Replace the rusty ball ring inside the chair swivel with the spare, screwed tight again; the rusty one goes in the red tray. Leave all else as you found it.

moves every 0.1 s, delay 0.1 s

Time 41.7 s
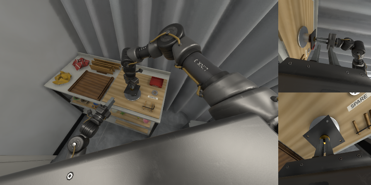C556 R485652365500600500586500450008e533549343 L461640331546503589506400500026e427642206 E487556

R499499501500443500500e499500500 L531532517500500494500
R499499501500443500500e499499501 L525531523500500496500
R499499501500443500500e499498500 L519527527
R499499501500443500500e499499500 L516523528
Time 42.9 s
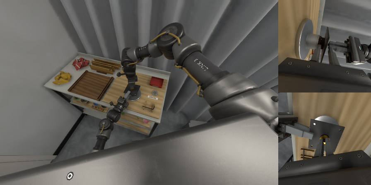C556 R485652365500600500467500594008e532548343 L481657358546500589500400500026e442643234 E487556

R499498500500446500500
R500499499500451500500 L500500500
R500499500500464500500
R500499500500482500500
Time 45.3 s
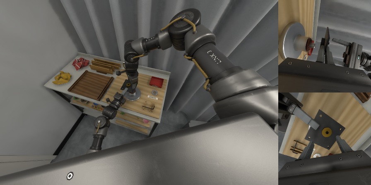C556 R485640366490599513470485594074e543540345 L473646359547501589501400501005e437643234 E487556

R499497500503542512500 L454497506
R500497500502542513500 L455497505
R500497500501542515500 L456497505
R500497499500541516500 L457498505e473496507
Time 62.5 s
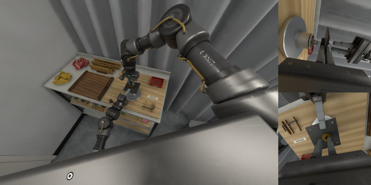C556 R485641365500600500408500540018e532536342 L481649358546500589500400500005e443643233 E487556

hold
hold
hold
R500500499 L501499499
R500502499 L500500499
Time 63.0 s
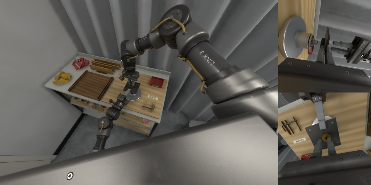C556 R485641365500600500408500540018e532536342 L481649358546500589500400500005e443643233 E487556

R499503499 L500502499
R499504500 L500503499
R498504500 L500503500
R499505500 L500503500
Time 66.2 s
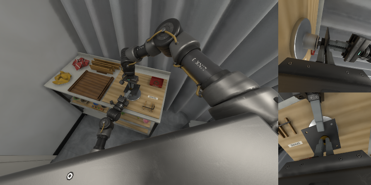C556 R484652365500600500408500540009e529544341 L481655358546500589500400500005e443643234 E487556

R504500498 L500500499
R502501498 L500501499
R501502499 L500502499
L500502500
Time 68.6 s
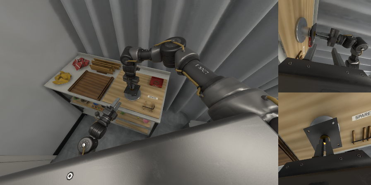C556 R485653365500600500582500442008e537559344 L466639329546500589500400500050e433642205 E487556

R500499500500558500500e500500500
R501499500500557500500e500497500
R501498500500557500500e501497500
R501498500500558500500e499499501
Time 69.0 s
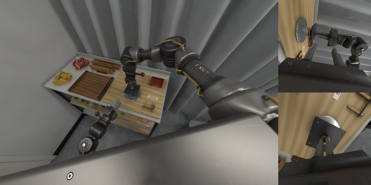C556 R485652365500600500514500401008e537559344 L467639329546500589500400500050e433642205 E487556

R501497499500558500500e499497501
R501497499500557500500e499498501
R501496499500557500500e499498501
R500496499500555500500e500498500
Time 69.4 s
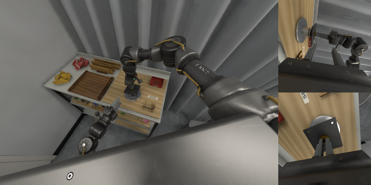C556 R485652365500600500438500422008e537559343 L467639329546500589500400500050e433642204 E487556

R500496499500549500500e499497500
R500495499500536500500
R500495499500518500500
hold
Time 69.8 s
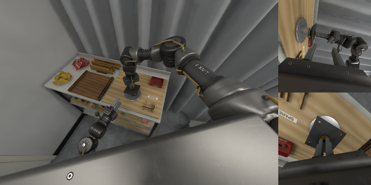C556 R485653365500600500407500462008e537559343 L467639329546500589500400500050e433642204 E487556

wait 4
L500500498
hold
hold
hold
R500497499
R500498499500500500510
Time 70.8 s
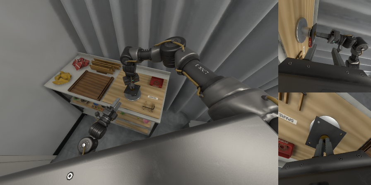C556 R485653365500600500407500462008e537560343 L466639329546500589500400500050e433642204 E487556

R500498499500500500508
hold
hold
hold
hold
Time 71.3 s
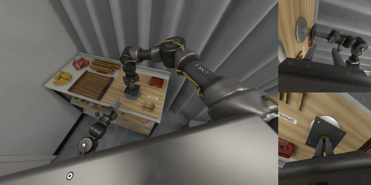C556 R485653365500600500407500462008e537560343 L466639329546500589500400500050e433642204 E487556

hold
hold
R501501500500498500500
R501501500500483500500
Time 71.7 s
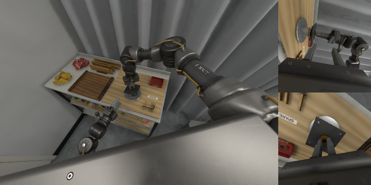C556 R485652365500600500407500462016e537559344 L466639329546500589500400500050e433642204 E487556

R500500500500467500500
R500499500500454500500
R500500500500446500500e494484500
R500500500500443500500
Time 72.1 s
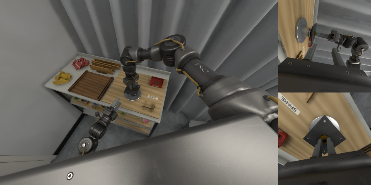C556 R485652365500600500437500422016e535555344 L466639329546500589500400500050e433642204 E487556

R500499500500443500500
R500500500500443500500
R500500499500443500500
R500499500500443500500
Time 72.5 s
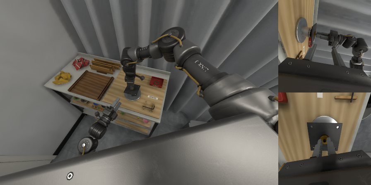C556 R485653365500600500513500401016e533550343 L466639329546500589500400500050e433642204 E487556

R500500500500443500500e498496500
R500500500500443500500e501501501
R500500500500443500500e501502501
R500499500500443500500e501501500
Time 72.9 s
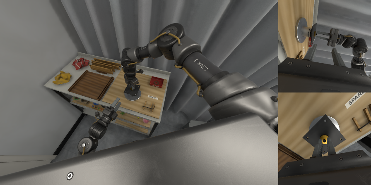C556 R485652365500600500581500441016e533548343 L466639329546500589500400500050e433642204 E487556

R500500500500442500500e500501501
R501501500500442500500e501501500
R500500500500443500500e499498500
R500500500500443500500e499499501
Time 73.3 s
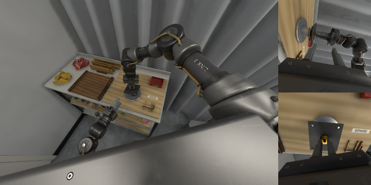C556 R485653365500600500598500519016e533549343 L466639329546500589500400500050e433642204 E487556

R500499500500443500500e501501500
R500500500500442500500e500501501
R501501500500442500500e499498501 L500500500
R500500500500442500500e499499501
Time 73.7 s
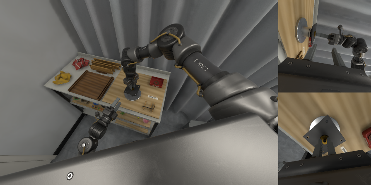C556 R485652365500600500562500578016e533549343 L466639329546500589500400500050e433642204 E487556

R500499500500442500500e501501501
R500500500500443500500e500500501
R500500500500443500500e499499501
R500500500500442500500e499499501
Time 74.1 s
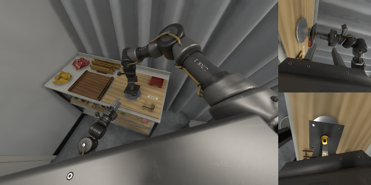C556 R485652365500600500486500599016e533549343 L466639329546500589500400500050e433642204 E487556

R500500500500443500500
R500500499500448500500
R500499500500456500500
R500500500500473500500
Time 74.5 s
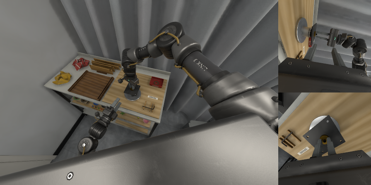C556 R485653365500600500416500554016e531546342 L466640329546500589500400500050e433642204 E487556

R500500500500489500500
hold
R500500500500500500484
hold
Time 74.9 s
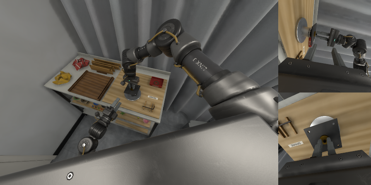C556 R485653365500600500408500539016e530545342 L466640329546500589500400500050e433642204 E487556

hold
hold
hold
hold
hold
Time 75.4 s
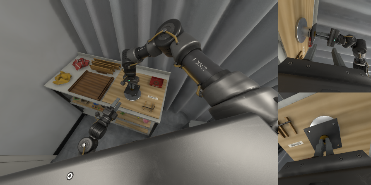C556 R485653365500600500408500539009e530545342 L466640329546500589500400500050e433642204 E487556

hold
hold
hold
R500501500500517500500
R500501500500535500500
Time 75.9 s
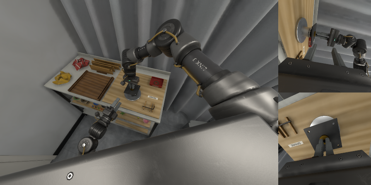C556 R485653365500600500411500546009e530546342 L466640329546500589500400500050e433642204 E487556

R500501500500549500500
R500501500500554500500
R500501500500557500500
R500501500500558501500
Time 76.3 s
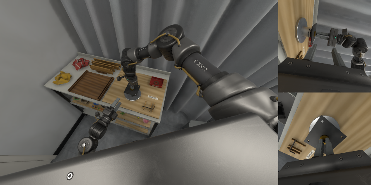C556 R485653365500600500464500593009e533551343 L466640329546500589500400500050e433642204 E487556

R500501500500558501500
R500501500500558500500
R500501500500559500500
R500501500500559500500
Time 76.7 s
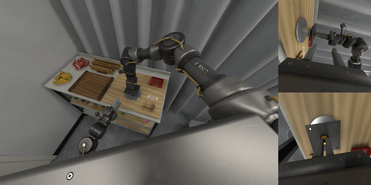C556 R485653365500600500544500590008e536557344 L466640329546500589500400500050e433642204 E487556

R500501500500558500500e503511500
R500501500500558500500e501505500
R500501500500558500500e500501500
R500501500500558500500e500500500
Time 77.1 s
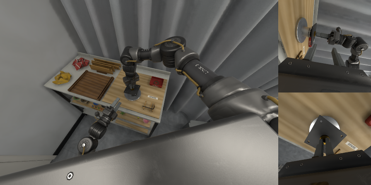C556 R485653365500600500592500540008e537559344 L466639329546500589500400500050e433642205 E487556

R500501500500558500500e500500500
R500501500500557500500e499500500
R500501500500557500500e499500500
R500501500500558500500e500502500
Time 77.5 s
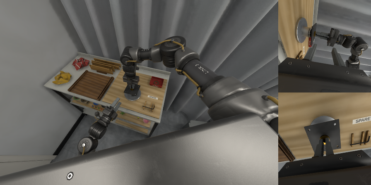C556 R485653365500600500587500451008e537559344 L466639329546500589500400500050e433642205 E487556

R500501500500558500500e500502500
R500501500500558500500e499499500
R500501500500558500500
R500501500500558500500e500502500
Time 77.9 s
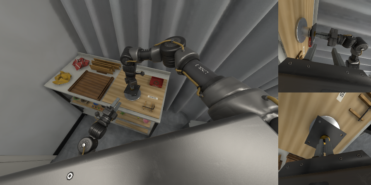C556 R485653365500600500534500406008e537559344 L466639329546500589500400500050e433642205 E487556

R500501500500558500500e499499500
R500501500500557500500e499499500
R500501500500557500500e499499500
R500501500500556500500
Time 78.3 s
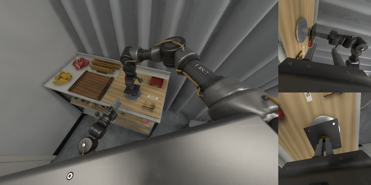C556 R485653365500600500446500416008e536559344 L466639329546500589500400500050e433642205 E487556

R500501500500552500500e499501500
R500501500500543500510
R500501500500527500508
hold
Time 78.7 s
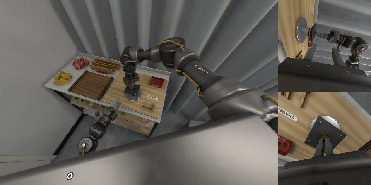C556 R485653365500600500408500461016e536561343 L466639329546500589500400500050e433642205 E487556

hold
R500500500500497500500
R500500500500483500500
R500500500500466500500
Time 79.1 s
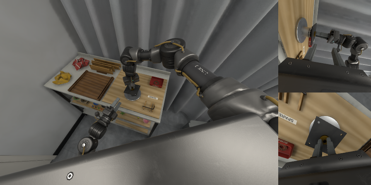C556 R485653365500600500411500455016e536561343 L466639329546500589500400500050e433642204 E487556

R500499500500453501500e497486502
R500500499500446500500
R500499500500443500500
R500500500500443500500
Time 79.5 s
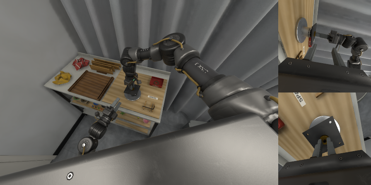C556 R485653365500600500454500411016e535556343 L466639329546500589500400500050e433642204 E487556

R500500500500443500500e494486499
R500500500500442500500
R500499500500443500500
R501499500500443500500e498493500
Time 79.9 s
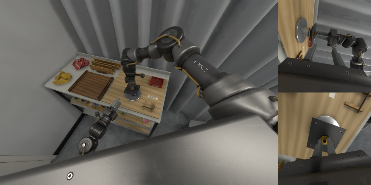C556 R485653365500600500542500409016e532550343 L466639329546500589500400500050e433642204 E487556

R501500500500442500500e500499501
R500500500500442500500e501502501
R500500500500442500500e501502501
R500500500500443500500e501502501
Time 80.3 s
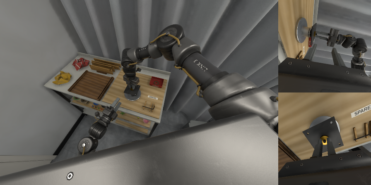C556 R485653365500600500595500469016e532549343 L466639329546500589500400500050e433642204 E487556

R500499500500443500500e500499501
R500500500500443500500e499499501
R500500499500443500500e500500501
R500500500500442500500e500501501
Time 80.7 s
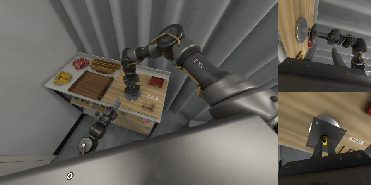C556 R485653365500600500588500547016e533549343 L466639329546500589500400500050e433642205 E487556

R500500500500443500500e499499501
R500500500500443500500e499499501
R500500500500443500500e500500500
R500500500500442500500e500500500
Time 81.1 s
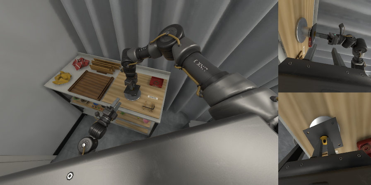C556 R485653365500600500526500596016e532549343 L466639329546500589500400500050e433642204 E487556

R500500500500442500500e500500500
R500500500500442500500e499499501
R500500500500443500500e500500500
R500499500500444500500
